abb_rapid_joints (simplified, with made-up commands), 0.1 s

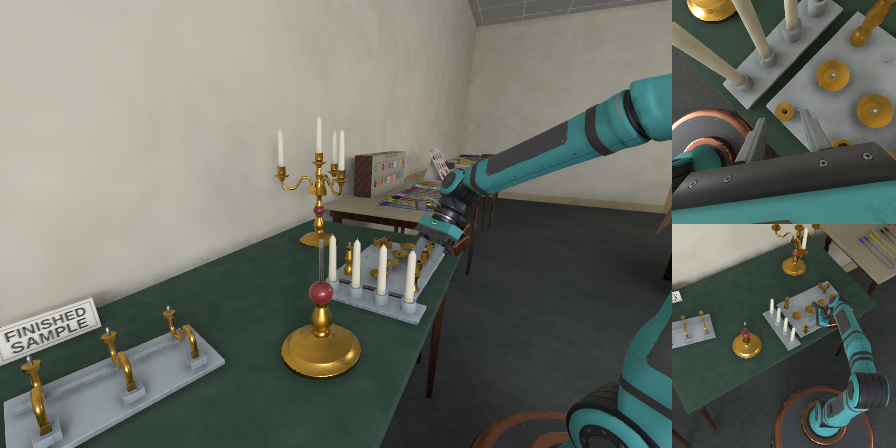R joints 9 -12 129 33 66 76, 505 41 86, 9 49 -86, 98 -18 0, 46. Base. Camera 35 679 411, 77 -58 -28, -60 -80 1
MoveAbsJ [9.3,-12.1,129.3,33.4,66.2,76.2], v10, fine, tool0;
g_MoveTo 45.6;
Set_base [0.0,0.0,0.0];

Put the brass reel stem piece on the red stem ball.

MoveAbsJ [7.3,-10.9,131.1,34.4,62.6,75.9], v150, fine, tool0;
